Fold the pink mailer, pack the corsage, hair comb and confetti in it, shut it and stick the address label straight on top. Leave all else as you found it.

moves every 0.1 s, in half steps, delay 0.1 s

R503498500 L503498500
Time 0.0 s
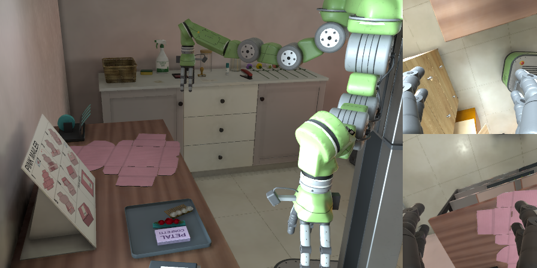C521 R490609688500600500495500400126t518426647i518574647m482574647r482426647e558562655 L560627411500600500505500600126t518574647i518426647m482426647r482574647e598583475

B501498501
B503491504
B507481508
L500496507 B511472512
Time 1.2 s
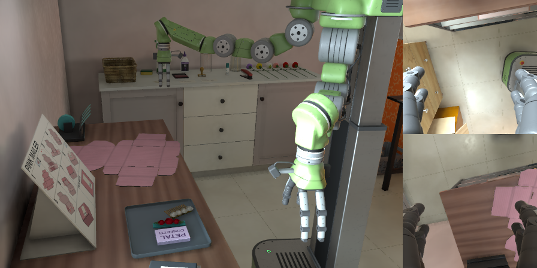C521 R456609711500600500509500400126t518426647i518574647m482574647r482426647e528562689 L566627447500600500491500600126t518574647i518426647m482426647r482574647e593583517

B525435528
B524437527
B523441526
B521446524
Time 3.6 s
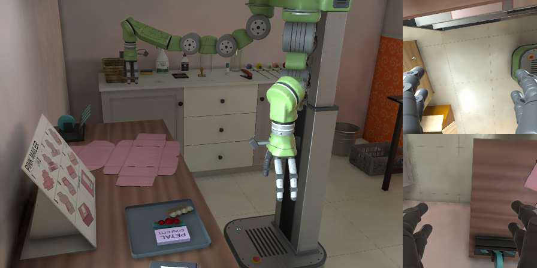C521 R414613728492600505537508408112t518436647i518564647m482564647r482436647e494567716 L554628484502600492506508600126t518574647i518426647m482426647r482574647e578585559

R456538473519454526500t500507500i500489500m500489500r500511500 L368512495472584493500
R456532467520454527500t500505500i500489500m500489500r500511500 L366508503472576496500e450514527
R458524463520454527500t500505500i500488500m500488500r500512500 L368504512473570497500
R461520459519454526500t500506500i500489500m500489500r500511500 L370500518474566499500
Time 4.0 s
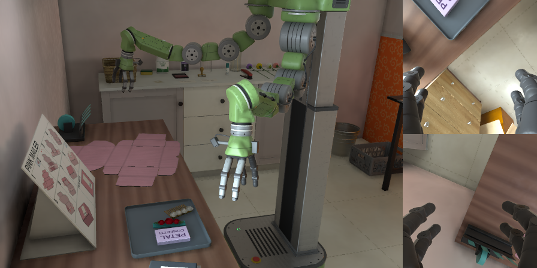C521 R405620722474596512560526424094t518443647i518553647m482553647r482447647e496576711 L529631483499597476553521582126t518574647i518426647m482426647r482574647e569588563

R463514456519452526500t500507500i500496500m500496500r500504500 L369498524474560502500
R463512453520452527500t500508500i500496500m500496500r500504500 L369496531475554503500
R466508450520454527500i500499500m500499500r500501500 L372496539475550506500
R469502451520456527500t500505500i500486499m500486499r500514499 L376492544476548508500
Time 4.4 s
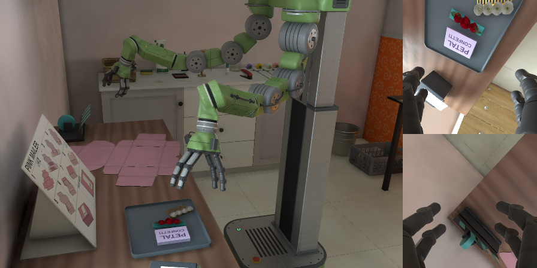C521 R396623712453587513574547453078t518452647i518546647m482546647r482454647e501585706 L501631488486591462582533548126t518574647i518426647m482426647r482574647e560590568

R471494457523456528500t500499500i500499500m500499500r500501500 L378490554478542511500
R473488463527458527500t500499500i500499500m500499500r500501500 L380486560479538513500
R474482464530462528500t500502500i500505500m500505500r500495500 L384486565478536514500
R474478464531462529500i500503500m500503500r500497500 L385482567479536515500
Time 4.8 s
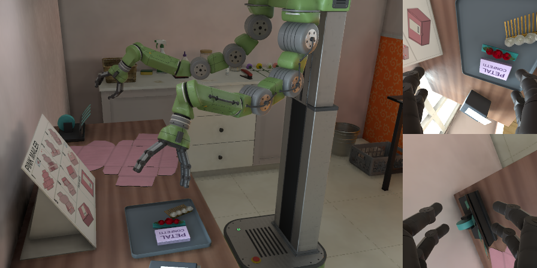C521 R388620702431572510572569491073t518453647i518542647m482542647r482458647e506593702 L471628500465582454589544512126t518574647i518426647m482426647r482574647e552594576

R478476467531462529500 L389478569477534517500
R483472463531464529500 L393472571475530520500e476506532
R487470462534466530500 L398468577477528522500e483504537
R491466460537468530500 L403464584479526523500
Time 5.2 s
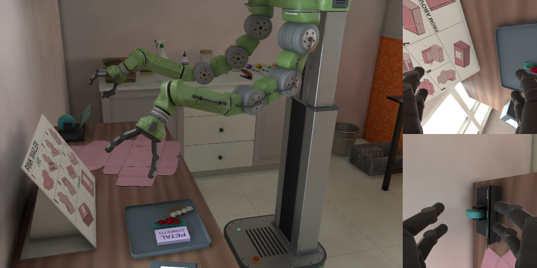C521 R383614694416554505553580527072t518456647i518544647m482544647r482456647e511598700 L447623515445568452582555484126t518574647i518426647m482426647r482574647e548595583

R495466459537470530500 L409464589482524526500
R497464458537472530500 L411462592484524526500
R499460458538474532500 L419462599488522528500
R505460459538474532500 L427458603492522530500
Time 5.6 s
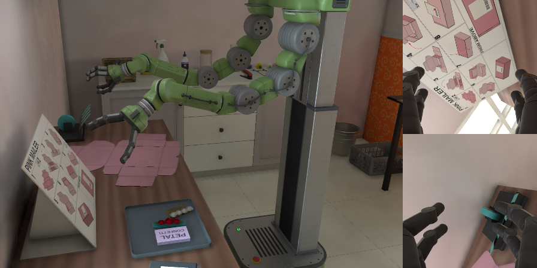C521 R381606685406535498527577558072t518456647i518544647m482544647r482456647e515602697 L427615534427552456567565464126t518574647i518426647m482426647r482574647e544597590

R505454466539478533500 L435460607495520531500
R502446476542482534500 L440456611495520531500
R498440484542486534500 L447456613498520531500
R497436490542490534500 L453456611501520532500
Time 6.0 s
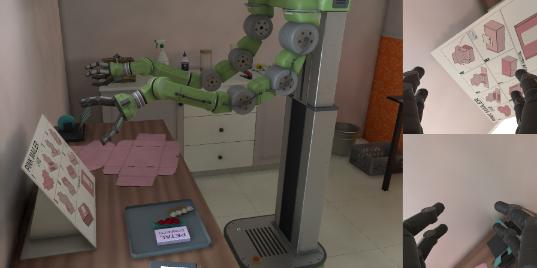C521 R381597679402516493504562578072t518456647i518544647m482544647r482456647e517604697 L415607555413535464549575455126t518574647i518426647m482426647r482574647e543599596

R499434491542494537500 L460440588493518535500
R503432490543496538500 L470422561484514539500
R509434489543496535500 L483402537472512543500
R512434486543498535500 L496390525461512545500
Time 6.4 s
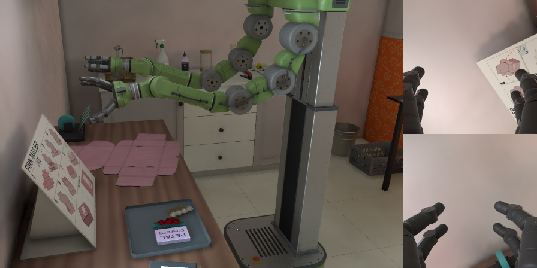C521 R381581677401490489487529595072t518456647i518544647m482544647r482456647e518605697 L406590573403505474519579442126t518574647i518426647m482426647r482574647e542601601

R517436485543500538500 L508388524456510545500
R520436483543500538500 L516390528454508546500
R527430480547502545500 L526396538455508547500e496506498
R536424471554504550500e497490502 L531406546450508544500e495506496
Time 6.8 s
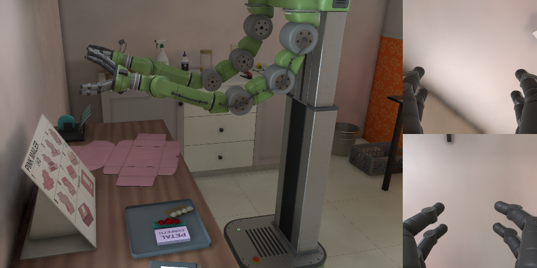C521 R385566673407467483485493599072t518456647i518544647m482544647r482456647e518603697 L408566580407466485492558419126t518574647i518426647m482426647r482574647e542602601

R540444453563500546500e496496501 L524438554427500526500e495502496
R537470436569496537500e496500501 L512478561404488511500e496492495
R527508428573494526500e496500501 L502504560391480503500e498484497
R518536430573494516500 L497522554390476499500
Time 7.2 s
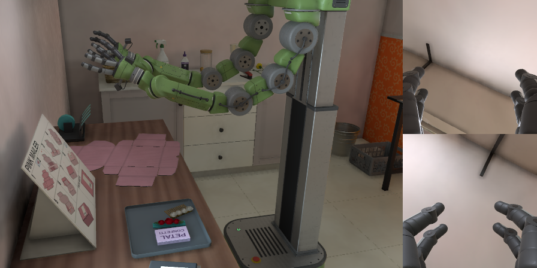C521 R392559660419456462492444582072t518456647i518544647m482544647r482456647e518603697 L411559593412454507493497400126t518574647i518426647m482426647r482574647e542601601

R508546450564498506500 L496526538409478497500
R502542472550502501500 L496524525429484497500
R498542484542502499500 L497522517440486499500
R497544485542504499500 L496522515440484499500
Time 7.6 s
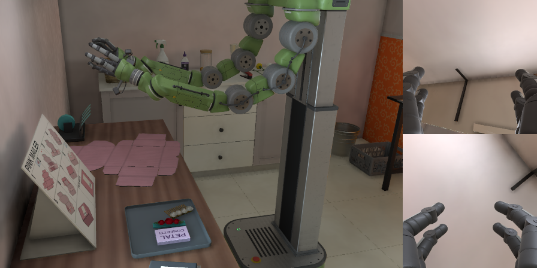C521 R393568652420470449494418557072t518456647i518544647m482544647r482456647e519601697 L410564599409462518505447415126t518574647i518426647m482426647r482574647e542600601

R493560490555508497500 L493534515420480499500
R490574493570510498500 L491548514399478497500
R496578488576506499500 L490558507390478496500
R504570482579500499500 L490564503389480494500
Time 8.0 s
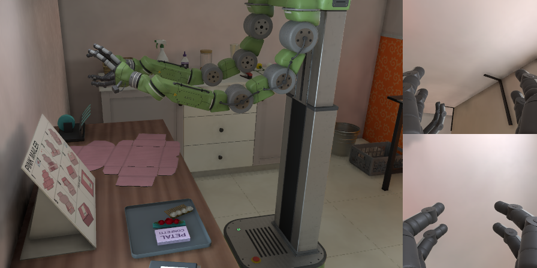C521 R391585649417498445496401511072t518456647i518544647m482544647r482456647e519597697 L407575603405480524513404474126t518574647i518426647m482426647r482574647e542599601

R506566491580498498500 L488566501392486492500
R507562502580498498500 L486566501398492485500
R512554503579492497500 L485566496404500481500
R519544496578486495500 L486568488412502475500
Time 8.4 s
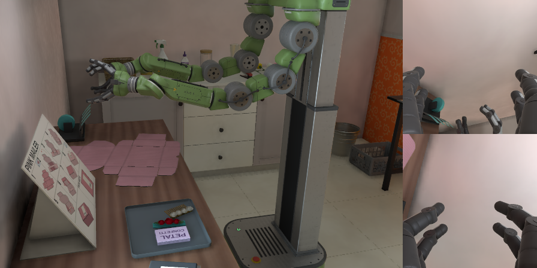C521 R392600648419530450496411454072t518456647i518544647m482544647r482456647e518593695 L403590603403508524505412548126t518574647i518426647m482426647r482574647e540596601

R529532489575480495500 L491568474419502470500e473476497
R541528488576474492500e492488489 L495566466426502467500e472472498
R544520495575472490500 L500558473446504460500
R547514503573470489500 L502544486463506453500
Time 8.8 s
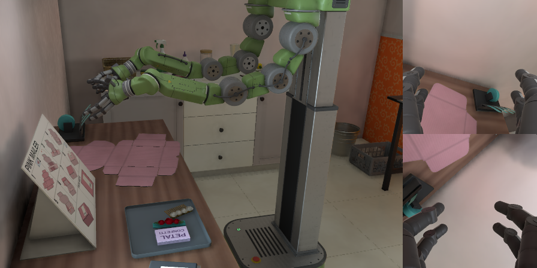C521 R399607647428558461505449414072t518456647i518544647m482544647r482456647e517589691 L402606597410541514490449585126t518574647i518426647m482426647r482574647e535590600

R558514502567462486500 L511534487474504447500
R571516495559452482500 L520524480476502446500
R580518491551446478500 L533514474477498445500
R586514489547442476500 L543502474480496445500
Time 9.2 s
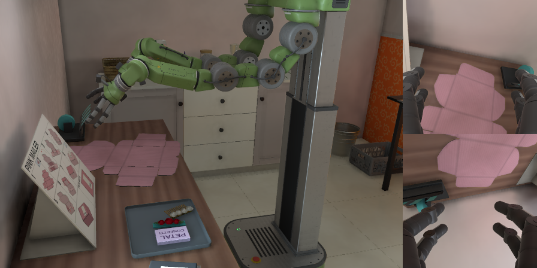C521 R413611647446580472531488406072t518456647i518544647m482544647r482456647e517584688 L406613592432573505476472593126t518574647i518426647m482426647r482574647e525574600

R591510496544438473500e495478489 L556486489487498445500e457412502
R591502503544438473500e490484490 L568472508496502444500e460416502
R589490514546438471500e489486488 L579456514498504442500e462418503
R583482521546440474500e487484485 L585444512496508444500e468420504
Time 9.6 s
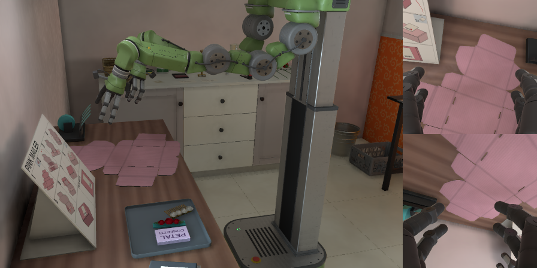C521 R433613648472595484569508428072t518456647i518544647m482544647r482456647e517582685 L420609591466594500469489594126t518574647i518426647m482426647r482574647e518558601

R566478526539448479500 L579444507495512452500
R548480522530462483500 L564452503496512464500e481450501
R528488512517478490500 L540470501497506480500e487480499
R512496503 L518490501
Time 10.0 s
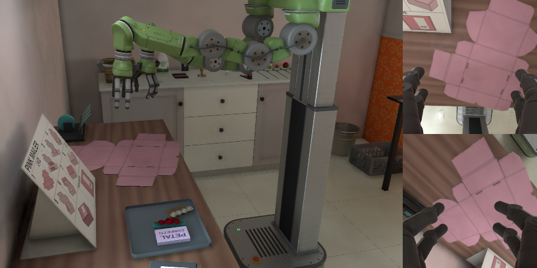C521 R443609653485599500587513452072t518456647i518544647m482544647r482456647e518577682 L432599592491600497474500596126t518574647i518426647m482426647r482574647e515549602

hold
hold
Re509444506
R503498500
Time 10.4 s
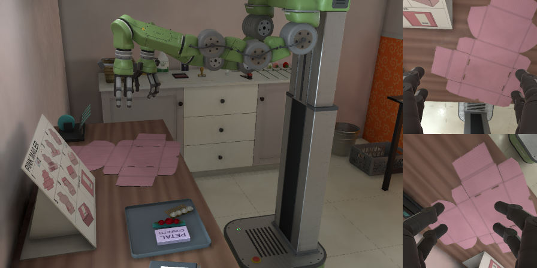C521 R443609653486599500587512453072t518456647i518544647m482544647r482456647e518577682 L433599592492600497474500596126t518574647i518426647m482426647r482574647e515548602

L507498502
R506496501 L510498503
hold
L507498502
hold
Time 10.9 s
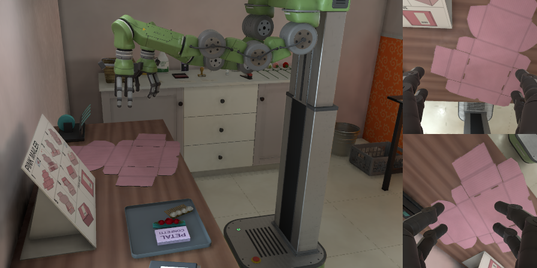C521 R444609653486599500587512453072t518456647i518544647m482544647r482456647e518577682 L433599592491600498474500596126t518574647i518426647m482426647r482574647e515549602

hold
R503500500 L506502501
R503510500e496512498 L506510501e496508498
R504526502e496528498 L506526501e496524498
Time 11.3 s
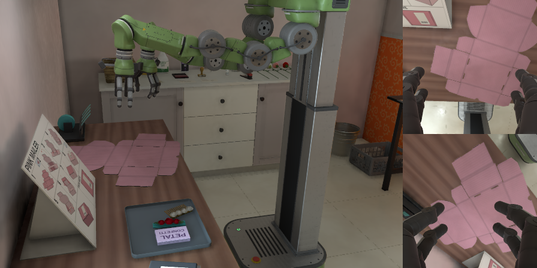C521 R443610653486599500587512453072t518456647i518544647m482544647r482456647e518578682 L433600592491600498474500596126t518574647i518426647m482426647r482574647e515550602

R504542502e497542500 L504542499e496538498
R503548500e497546500 L503548500e496544498
R502546499e496544498 L503544500e497544500
R503534500e494536499 L504534502e497536500
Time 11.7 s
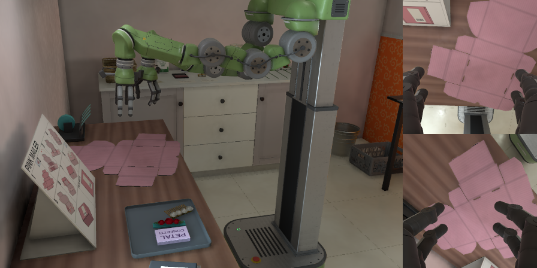C521 R444620653486599500587512453072t518456647i518544647m482544647r482456647e518587682 L433610592492600498474500596126t518574647i518426647m482426647r482574647e515559602

R503516500e494520499 L506516501e497518500
Le496506501
hold
R504498502
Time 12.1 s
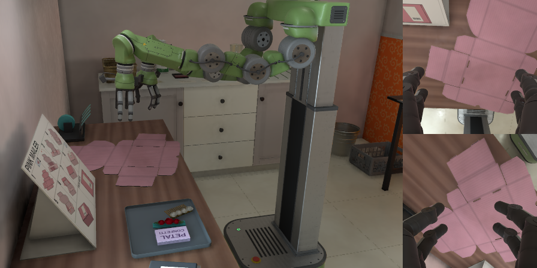C521 R444622653486599500587512453072t518456647i518544647m482544647r482456647e518590682 L433612592492600498474500596126t518574647i518426647m482426647r482574647e515562602

hold
L503500500500502500500
R498512504494498499500 L500516500501506504500
R492530506489494498500 L495538496501510512500
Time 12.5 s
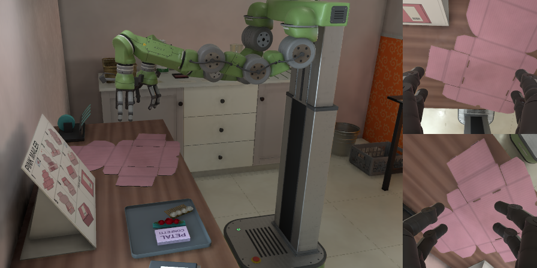C521 R443623653486599498588511453072t518456647i518544647m482544647r482456647e518590683 L433613592490600498476500597126t518574647i518426647m482426647r482574647e515563602

R487552512482490496500 L488568494503516518500
R481566514476488495500 L481586491504520522500
R479574515472486493500 L479598491504522526500
R477574517472486493500 L479598491503524528500
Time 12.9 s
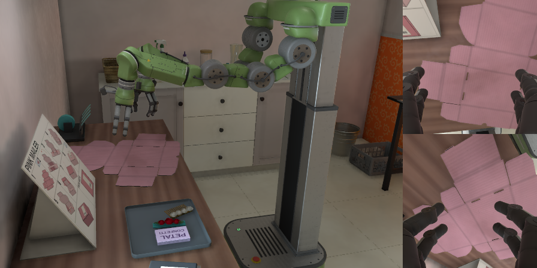C521 R439636655492598482592501460072t518456647i518544647m482544647r482456647e515598689 L428630591476597503489494599126t518574647i518426647m482426647r482574647e519581600

R479576515474486494500 L479598491503524528500
R481578514474486494500 L480598493504524526500
R487584509478490497500 L488600494503518520500
R496586505484494499500 L497602500502512513500
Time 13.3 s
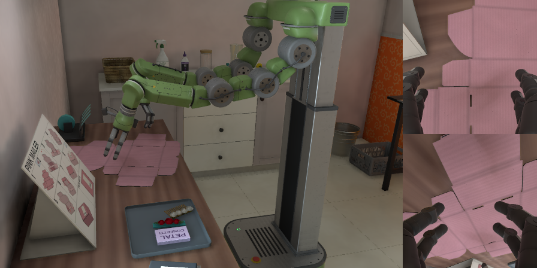C521 R435653658499593464595489470072t518456647i518544647m482544647r482456647e511603695 L423651589461592510506492599126t518574647i518426647m482426647r482574647e524596597

R504566499493496500500 L502576503500508507500
R506540498 L504542502
R504518499 L504518502501500502500
R504512499 L507512502
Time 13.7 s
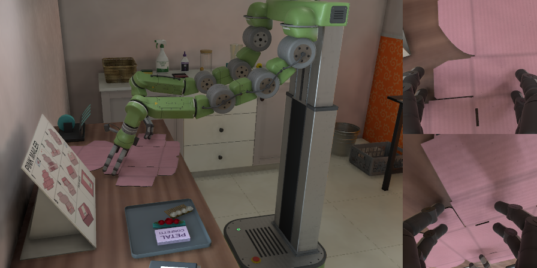C521 R435663657500592461595488472072t518456647i518544647m482544647r482456647e512607695 L423662589459590512510492599126t518574647i518426647m482426647r482574647e525599597

L506506501
R504508499
hold
hold
R514506495 L509504509500500497500
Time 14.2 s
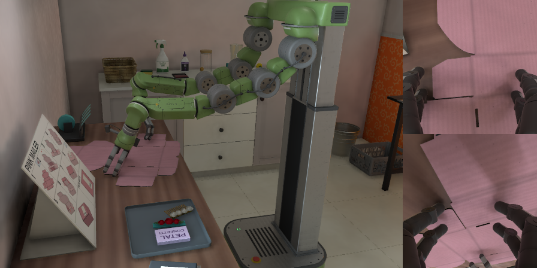C521 R435663657498592462595490472071t518457646i518544647m482544647r482456647e512607695 L424663589459590511510492599126t518574647i518426647m482426646r482574647e525599597

R522504493499500496500 L518504514501500494500
R525502494 L534504512500500490500m500502501
R523504498 L545502507501500487500
R523504501t501503500 L550502503501502484500m500504502
